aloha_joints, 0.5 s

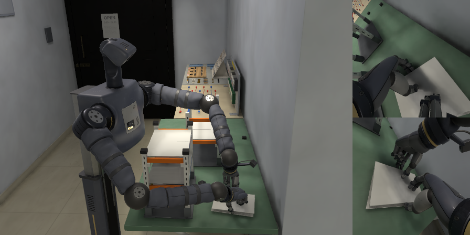R joints 47 19 -62 67 84 -41 -46, 593 22 33, 10 24 -97, 34 90 26, 43, tips 13 17 125, 24 74 125, 6 74 125, -10 40 66, -21 39 60. L joints 83 12 -118 70 83 -81 162, 565 117 33, 7 -23 -97, 14 -96 24, 41, tips 15 -19 124, 24 -75 125, 7 -75 125, -10 -40 66, -21 -39 60. Torso joints 770. Base. Camera 835 -1132 903, -38 85 -36, 92 39 -4
[1.449, 0.217, -2.060, 1.226, 1.445, -1.412, 2.821, 0.42, 0.015, -0.019, 0.124, 0.024, -0.075, 0.125, 0.007, -0.075, 0.125, -0.010, -0.040, 0.066, -0.021, -0.039, 0.060, 0.828, 0.325, -1.089, 1.172, 1.469, -0.709, -0.811, 0.45, 0.013, 0.017, 0.125, 0.024, 0.074, 0.125, 0.006, 0.074, 0.125, -0.010, 0.040, 0.066, -0.021, 0.039, 0.060, 0.770, 0.000, 0.000, 0.000]

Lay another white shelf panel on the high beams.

[1.454, 0.328, -2.010, 1.327, 1.437, -1.311, 2.812, 0.41, 0.015, -0.019, 0.124, 0.024, -0.074, 0.125, 0.006, -0.074, 0.125, -0.010, -0.040, 0.066, -0.021, -0.039, 0.060, 0.764, 0.321, -0.978, 1.132, 1.651, -0.728, -1.000, 0.29, 0.017, 0.022, 0.124, 0.024, 0.074, 0.125, 0.006, 0.074, 0.125, -0.010, 0.040, 0.065, -0.021, 0.039, 0.060, 0.769, 0.000, 0.000, 0.000]
